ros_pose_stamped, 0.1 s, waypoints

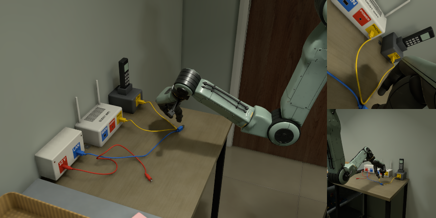R 550 -29 854, -16 -37 -92, 94 -34 -3, 10, tips 20 36 149, 21 77 150, 8 53 90, -13 48 80. Base. Camera 133 1035 1608, 34 -78 -53, -92 -40 0
pose: {position: {x: 0.5498, y: -0.0292, z: 0.8542}, orientation: {x: 0.799, y: 0.564, z: -0.175, w: 0.108}}
gripper: {position: 0.0101}
thumb: {thumb_x: 0.0196, thumb_y: 0.0356, thumb_z: 0.1488}
index: {index_x: 0.0209, index_y: 0.0768, index_z: 0.1501}
middle: {middle_x: 0.0075, middle_y: 0.0529, middle_z: 0.0899}
ring: {ring_x: -0.0132, ring_y: 0.0479, ring_z: 0.0803}
base: {forward: 0.0000, left: 0.0000, turn_left: 0.000}

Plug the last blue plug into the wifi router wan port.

pose: {position: {x: 0.5398, y: -0.0442, z: 0.8468}, orientation: {x: 0.771, y: 0.587, z: -0.195, w: 0.149}}
gripper: {position: 0.0105}
thumb: {thumb_x: 0.0194, thumb_y: 0.0357, thumb_z: 0.1489}
index: {index_x: 0.0206, index_y: 0.0772, index_z: 0.1505}
middle: {middle_x: 0.0074, middle_y: 0.0529, middle_z: 0.0901}
ring: {ring_x: -0.0133, ring_y: 0.0480, ring_z: 0.0809}
base: {forward: 0.0002, left: 0.0000, turn_left: 0.000}
